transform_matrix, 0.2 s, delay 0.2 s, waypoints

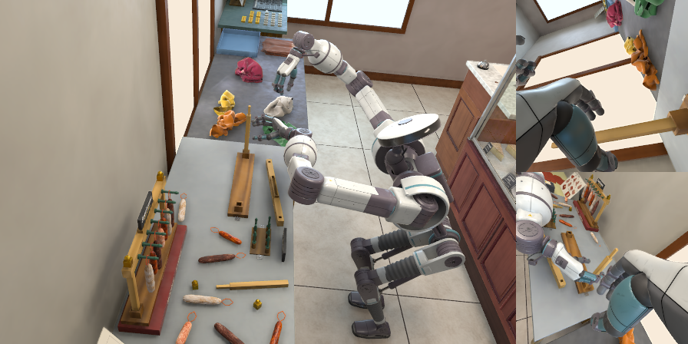R 657 -454 345, 0 0 -100, 70 72 0, 37, tips 22 29 153, 30 87 155, 6 86 154. L 781 -287 192, 97 5 -23, -10 97 -22, 77, tips 21 -9 153, 30 -106 155, 6 -107 154. Base. Camera 758 1468 1332, 0 -78 -62, -100 -6 8
right matrix: -0.718 0.696 -0.002 0.657 0.696 0.718 0.000 -0.454 0.001 -0.001 -1.000 0.345; gripper: 0.037; thumb: 0.022 0.029 0.153; index: 0.030 0.087 0.155; middle: 0.006 0.086 0.154
left matrix: -0.213 -0.105 0.971 0.781 -0.241 0.969 0.052 -0.287 -0.947 -0.223 -0.232 0.192; gripper: 0.077; thumb: 0.021 -0.009 0.153; index: 0.030 -0.106 0.155; middle: 0.006 -0.107 0.154
base: 0.000 0.000 0.000

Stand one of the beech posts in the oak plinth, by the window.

right matrix: -0.715 0.699 -0.001 0.657 0.699 0.715 -0.004 -0.454 -0.002 -0.004 -1.000 0.345; thumb: 0.021 0.029 0.153
left matrix: -0.371 -0.236 0.898 0.783 -0.436 0.898 0.056 -0.288 -0.820 -0.370 -0.436 0.199; gripper: 0.111; thumb: 0.021 0.009 0.153; index: 0.030 -0.124 0.155; middle: 0.006 -0.125 0.154
